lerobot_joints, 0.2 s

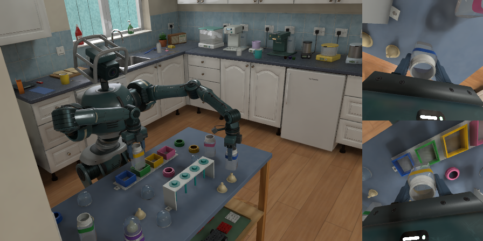R joints 121 30 -107 127 -69 75 -81, 314 -79 145, 1 -1 -100, 17 99 -1, 55. L joints 102 24 -123 49 117 -77 36, 621 257 75, 0 0 -100, -28 96 0, 55. Torso joints 372. Base. Camera 1285 -835 867, -61 67 -42, 76 65 -6
{"right_j1.pos": 121.3, "right_j2.pos": 30.0, "right_j3.pos": -107.1, "right_j4.pos": 126.6, "right_j5.pos": -68.6, "right_j6.pos": 74.9, "right_j7.pos": -80.7, "right_grip.pos": 50, "left_j1.pos": 102.3, "left_j2.pos": 23.6, "left_j3.pos": -122.7, "left_j4.pos": 49.1, "left_j5.pos": 117.2, "left_j6.pos": -77.3, "left_j7.pos": 35.6, "left_grip.pos": 50, "t1.pos": 372.5, "forward.pos": 0.0, "left.pos": 0.0, "turn_left.pos": 0.0}

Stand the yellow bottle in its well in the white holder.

{"right_j1.pos": 120.9, "right_j2.pos": 20.4, "right_j3.pos": -103.7, "right_j4.pos": 122.9, "right_j5.pos": -66.7, "right_j6.pos": 73.4, "right_j7.pos": -77.8, "right_grip.pos": 47, "left_j1.pos": 102.1, "left_j2.pos": 23.6, "left_j3.pos": -122.7, "left_j4.pos": 49.1, "left_j5.pos": 117.1, "left_j6.pos": -77.1, "left_j7.pos": 35.6, "left_grip.pos": 47, "t1.pos": 374.2, "forward.pos": -0.1, "left.pos": 0.0, "turn_left.pos": 0.0}
